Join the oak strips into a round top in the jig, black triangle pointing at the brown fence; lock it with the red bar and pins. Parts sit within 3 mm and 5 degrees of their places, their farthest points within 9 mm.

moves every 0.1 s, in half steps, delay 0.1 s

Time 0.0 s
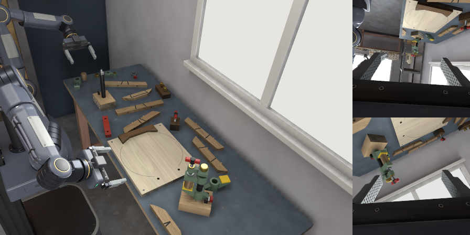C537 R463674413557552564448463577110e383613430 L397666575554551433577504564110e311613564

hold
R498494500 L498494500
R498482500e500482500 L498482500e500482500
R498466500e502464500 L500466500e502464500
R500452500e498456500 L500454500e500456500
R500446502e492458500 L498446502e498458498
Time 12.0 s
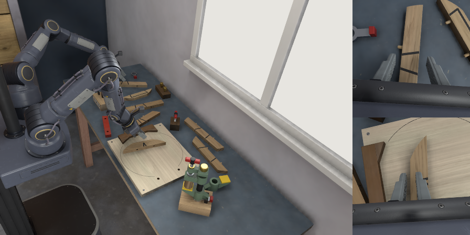C537 R479730511552582523540500408030e445611464 L434736658559580507512500401056e340648621

R503494484500506500500
hold
hold
hold
R498516498
R498534498
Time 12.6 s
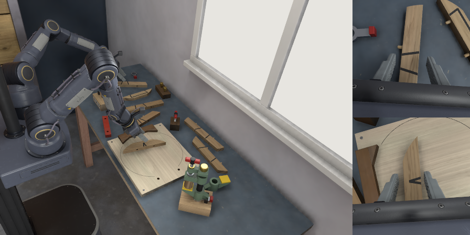C537 R480730510553582521537500407046e446611464 L434736658559580507512500401056e341649621

R500544498500502500500
R500546500
R498544498
R496536497
R498520498
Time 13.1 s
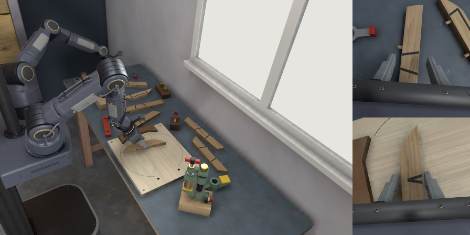C537 R480742510553582521536500407046e455622467 L434736658559580507512500401056e341648621

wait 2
R498498498500500500460
R498498498500500500460
R498498500500500500460
hold
R498500498
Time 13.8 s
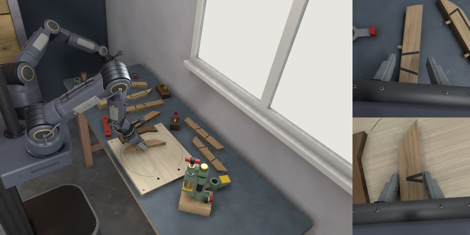C537 R479743510553582521536500407044e455623467 L434736658559580507512500401056e340648621

R498500498500500498460
R498496498
R500482498500500500500
R500462502500498500500e478468489
R493450515500492500500
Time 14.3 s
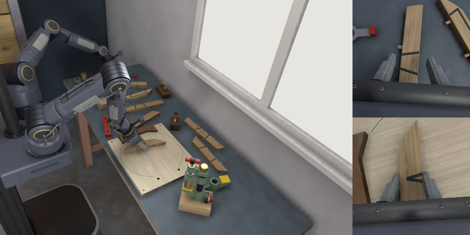C537 R480741510553582521537500407040e453619466 L434736658559580507512500401056e340648621

R489448532500484500500
R486468550500476500500
R484496556500474500500
R488518540500482500500
R492528519500490500500
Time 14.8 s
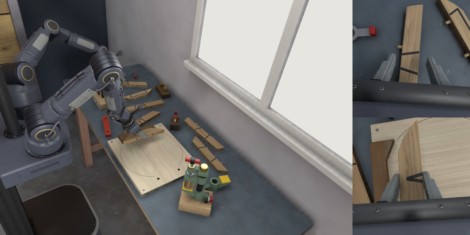C537 R476734521549582530553499415040e449616470 L434736658559580507512500401056e341649621

R497520504
hold
hold
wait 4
R500500498
hold
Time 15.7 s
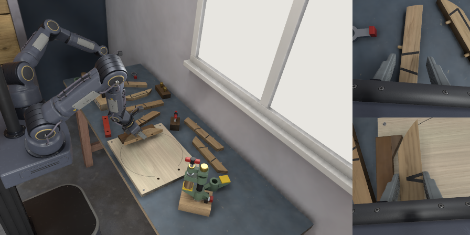C537 R476737522548582531555499416040e451618470 L434736658559580507512500401056e340648621

hold
R498498498
R498500498
R496508497
R495516497
R495520495
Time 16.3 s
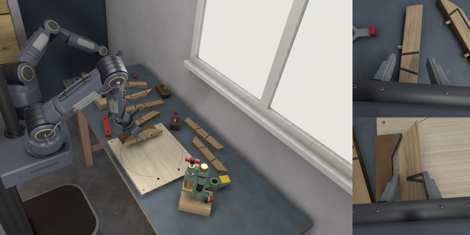C537 R476739522548582531554499416040e453620471 L434736658559580507512500401056e340648621

R497520495500500500510
R498514498500500498506
R498506498
R498502498
hold
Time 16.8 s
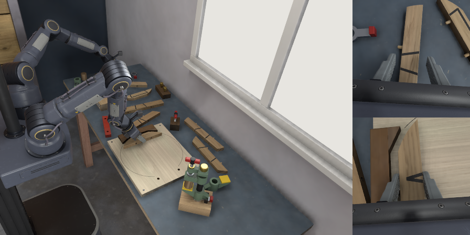C537 R475743522549582531554499416040e455624471 L434736658559580507512500401056e340648621

hold
hold
hold
hold
R498484498
R498468498
